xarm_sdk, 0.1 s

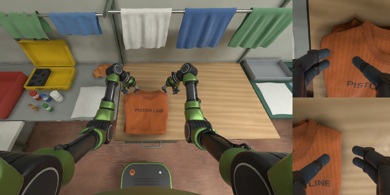R 635 -172 926, 5 1 -100, 0 -100 -1, 40, tips 0 -29 146, 12 28 147, -12 28 147. L 634 112 927, 5 0 -100, 0 -100 0, 39, tips 0 29 146, 12 -28 146, -12 -28 147. Base. Head 0 58. Camera 104 0 1699, 53 0 -85, 0 -100 0
right.set_servo_cartesian([634.7, -171.8, 926.4, -179.6, -3.0, -0.1])
right.set_gripper_position(270)
right.move_thumb(0.0, -29.3, 145.6)
right.move_index(11.5, 27.9, 146.6)
right.move_middle(-11.5, 27.9, 146.5)
left.set_servo_cartesian([633.8, 111.7, 926.9, -179.9, -3.1, 0.1])
left.set_gripper_position(266)
left.move_thumb(0.0, 28.6, 146.0)
left.move_index(11.5, -28.1, 146.4)
left.move_middle(-11.5, -27.9, 146.6)
base.move(0.0, 0.0, 0.0)
head.move(0.0, 57.9)

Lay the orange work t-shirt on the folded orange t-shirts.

right.set_servo_cartesian([632.7, -170.2, 914.6, -175.6, -2.4, 0.2])
right.set_gripper_position(271)
right.move_thumb(0.0, -29.6, 145.5)
right.move_index(11.5, 29.0, 146.3)
right.move_middle(-11.5, 28.7, 146.3)
left.set_servo_cartesian([629.9, 109.7, 915.1, -179.8, -2.5, 0.1])
left.set_gripper_position(268)
left.move_thumb(0.0, 28.5, 146.0)
left.move_index(11.5, -28.7, 146.7)
left.move_middle(-11.5, -28.2, 146.7)
base.move(0.1, 0.0, 0.0)
